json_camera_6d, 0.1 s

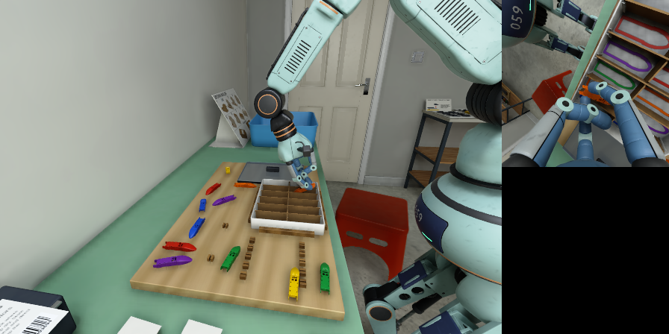R 171 42 676, 48 84 26, -84 35 42, 23, tips 0 27 106, 13 6 150, -14 8 150. Base. Camera 1181, -2 -92 -39
{"arm": {"position": [0.171, 0.042, 0.676], "rotation": [-0.258, 0.417, -0.871, -0.838, 0.351, 0.417], "gripper": 0.023, "thumb": [0.000, 0.027, 0.106], "index": [0.013, 0.006, 0.150], "middle": [-0.014, 0.008, 0.150]}, "base": [0.000, 0.000, 0.000]}

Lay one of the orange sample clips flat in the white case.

{"arm": {"position": [0.171, 0.047, 0.678], "rotation": [-0.258, 0.417, -0.871, -0.840, 0.349, 0.416], "gripper": 0.008, "thumb": [0.000, 0.027, 0.105], "index": [0.007, 0.005, 0.147], "middle": [-0.008, 0.007, 0.148]}, "base": [0.000, 0.000, 0.000]}
